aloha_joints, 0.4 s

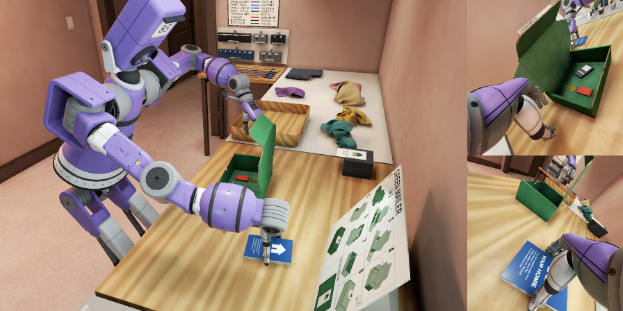R joints 90 17 -46 34 85 -86 -93, 605 -147 14, 0 0 -100, -14 99 0, 96, tips 15 -12 123, 21 105 125, 4 106 125, -12 106 122. L joints 75 99 -60 124 93 -39 -6, 406 342 138, 0 0 -100, -86 50 0, 49, tips 15 -15 124, 21 -79 125, 4 -79 125, -13 -80 121. Torso joints 412. Base. Camera 758 -878 701, -30 84 -46, 94 33 -1
[1.301, 1.736, -1.043, 2.156, 1.615, -0.685, -0.110, 0.51, 0.015, -0.015, 0.124, 0.021, -0.079, 0.125, 0.004, -0.079, 0.125, -0.013, -0.080, 0.121, 1.572, 0.303, -0.805, 0.590, 1.477, -1.504, -1.621, 1.00, 0.015, -0.012, 0.123, 0.021, 0.105, 0.125, 0.004, 0.106, 0.125, -0.012, 0.106, 0.122, 0.412, 0.000, 0.000, 0.000]

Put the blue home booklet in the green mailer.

[1.301, 1.735, -1.042, 2.155, 1.615, -0.685, -0.110, 0.51, 0.015, -0.015, 0.124, 0.021, -0.079, 0.125, 0.004, -0.079, 0.125, -0.013, -0.080, 0.121, 1.572, 0.302, -0.805, 0.586, 1.476, -1.503, -1.623, 0.81, 0.015, -0.006, 0.124, 0.021, 0.097, 0.125, 0.004, 0.097, 0.125, -0.012, 0.098, 0.122, 0.412, 0.000, 0.000, 0.000]
